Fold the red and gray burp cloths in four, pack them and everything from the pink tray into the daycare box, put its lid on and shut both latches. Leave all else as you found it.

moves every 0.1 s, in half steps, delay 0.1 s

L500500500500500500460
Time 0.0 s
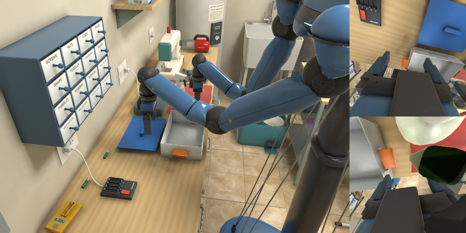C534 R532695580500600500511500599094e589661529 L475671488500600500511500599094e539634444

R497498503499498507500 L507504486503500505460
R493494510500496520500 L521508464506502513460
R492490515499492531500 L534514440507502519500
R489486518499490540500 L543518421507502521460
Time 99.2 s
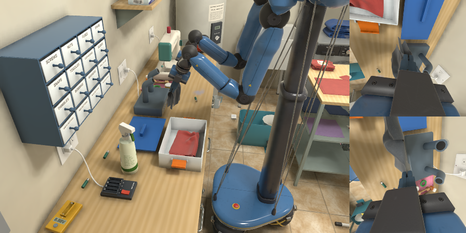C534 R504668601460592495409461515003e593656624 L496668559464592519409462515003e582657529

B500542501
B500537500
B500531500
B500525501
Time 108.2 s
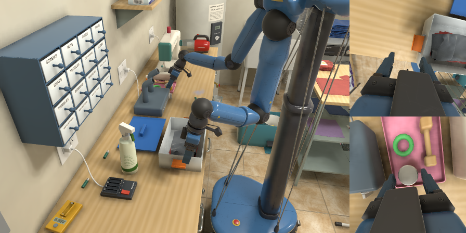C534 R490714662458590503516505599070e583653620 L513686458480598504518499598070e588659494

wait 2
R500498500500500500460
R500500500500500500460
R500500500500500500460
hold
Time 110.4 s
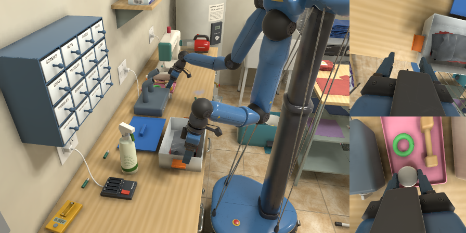C534 R490715662458590503516505599051e583653620 L513686458480598504518499598070e588659494

hold
R503474492
R506448484
R520424473500498500500
R539410464
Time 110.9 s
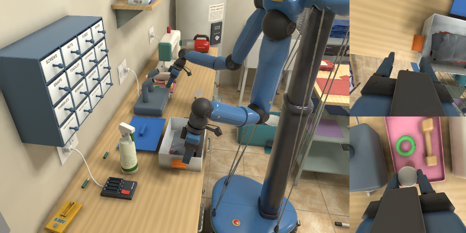C534 R491709660457590503516505599051e585654618 L513686458480598504518499598070e588659494

R568426457
R589452450
R585470432500492500500
R570478413500484500500
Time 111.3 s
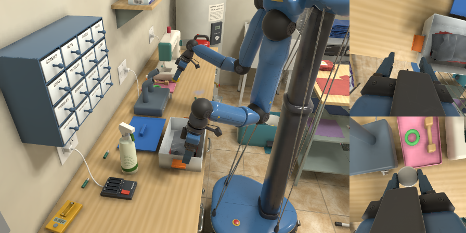C534 R504693651457590503516504599051e597658611 L513686458480598504518499598070e588659494

R539486394500474500500
R511494380500466500500
R497500376502464499500
R494500377502464499500
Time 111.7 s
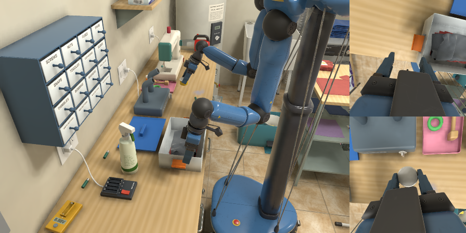C534 R514690629457590496498503600051e611659603 L513686458480598504518499598070e588659494

R494498377500464500500
R496500376500464500500
R496500376500464500500
R495498375500464500500
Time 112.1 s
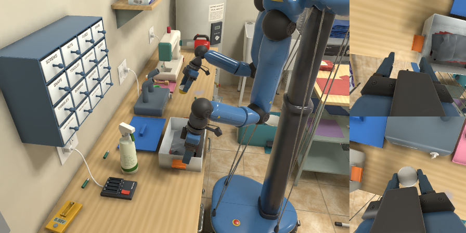C534 R513690602460591487471501596051e613659603 L513686458480598504518499598070e588659494

R492500374500464500500
R490500374500464500500
R491500376500460500500
R491500376498458501500
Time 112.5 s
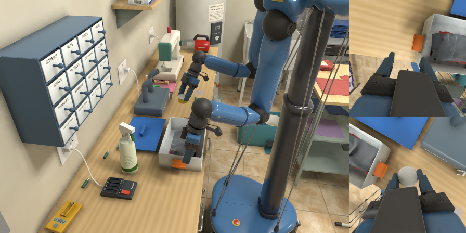C534 R511689575464591478447500585051e607659603 L513686458480598504518499598070e588659494

R491500376498458501500
R490500374500456500500
R490500374500454500500
R489502377497454499500
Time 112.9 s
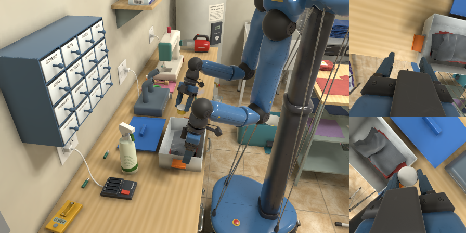C534 R509690548473591468423499564051e596657597 L513686458480598504518499598070e588659494

R489502377497456499500
R489502377498456501500
R490510379500456500500
R492524387500458500500
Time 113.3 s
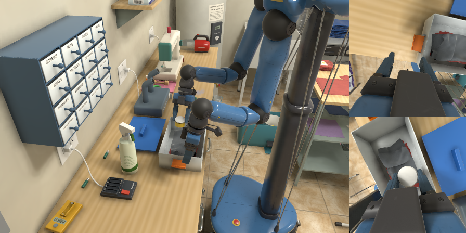C534 R507690521485591460406500534051e582652585 L513686458480598504518499598070e588659494

R491558414498474501500
R494586443
R495578471
R499554487
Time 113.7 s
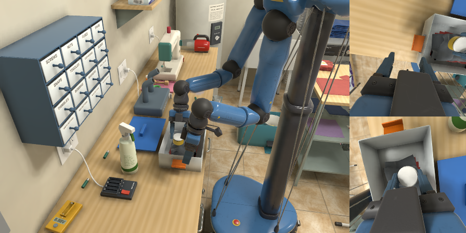C534 R505700503494591459401500515051e572645574 L513686458480598504518499598070e588659494

R501532497
R500518500500500500516
R500508500
hold
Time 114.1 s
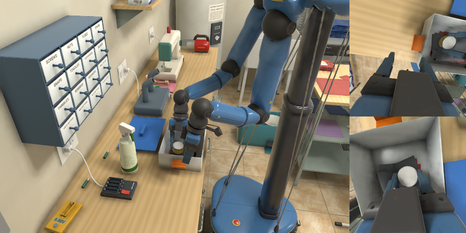C534 R505711500494591458401500515051e571644572 L513686458480598504518499598070e588659494

R500500500
hold
hold
hold
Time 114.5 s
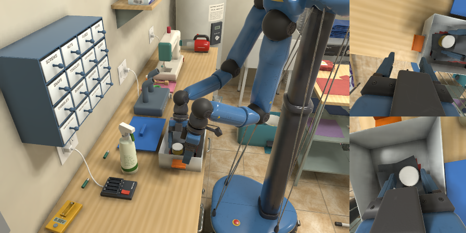C534 R505711500494591458401500515067e571643572 L513686458480598504518499598070e588659494

R500500500
hold
hold
R502466504
R502432510
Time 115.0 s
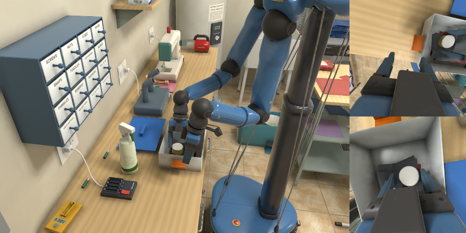C534 R505711500494591458401500515067e571643572 L513686458480598504518499598070e588659494

R504412527500506500500
R505408548500514500471
R507434583502530499500
R510470612503548497500
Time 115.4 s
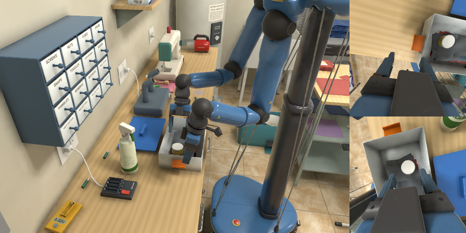C534 R505692508490590459403499523067e575647577 L513686458480598505518499598070e588659494

R512490627503556497500
R512496631504556498500
R512498631504554498500
R512498631503554497500
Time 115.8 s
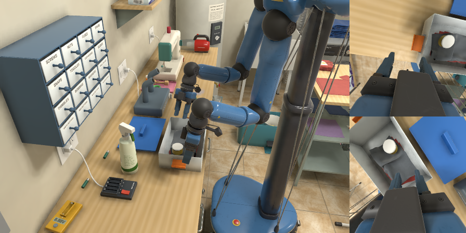C534 R508689536476591467420500560038e588655590 L513686458480598504518499598070e588659494

R511498634503556497500
R511500634504554498500
R513502633504548498500
R512502631504542500500
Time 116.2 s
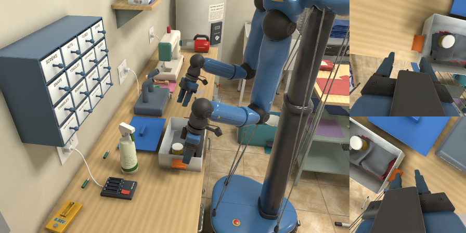C534 R510688565467592480450501587038e601658600 L513686458480598505518499598070e588659494

R511502634505534502500
R510504632503528503500
R510504632503528501500
R510504632505528502500
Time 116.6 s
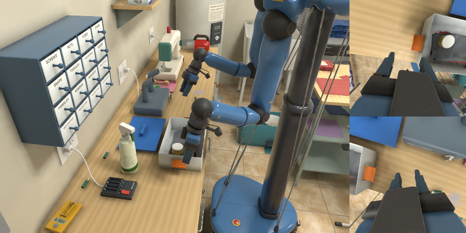C534 R512689594462592491473499596038e610659603 L513686458480598504518499598070e588659494

R510506632505526502500
R510506632505526502500
R510506632505526502500
R510506632505526502500
